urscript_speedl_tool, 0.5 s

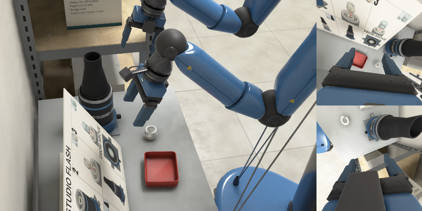R -37 753 1116, -30 96 -2, -95 -30 -10, 84. L -37 770 838, -39 92 -2, -33 -12 94, 80. Camera 1029, 2 67 74, 100 -3 0

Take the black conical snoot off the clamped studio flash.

speedl(in_tool([0.045, 0.123, -0.050, -0.15, -0.02, 1.56]), a=5) # right
rq_move(27) # right
speedl(in_tool([-0.053, 0.107, -0.055, -0.06, 0.33, 0.49]), a=5) # left
rq_move(38) # left
